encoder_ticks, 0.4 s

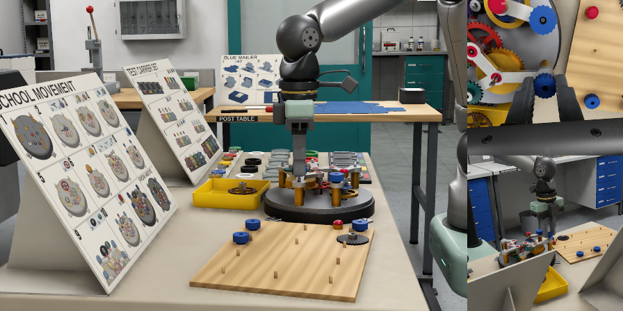R joints -45 15 -12 99 3 66 -150, 428 277 99, 0 0 -100, -4 100 0, 22. Torso joints 384. Base. Camera 411 1383 337, 12 -97 -19, -99 -12 -2
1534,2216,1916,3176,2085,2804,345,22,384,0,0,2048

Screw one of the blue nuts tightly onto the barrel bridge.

1534,2220,1916,3185,2086,2791,355,0,384,0,0,2048
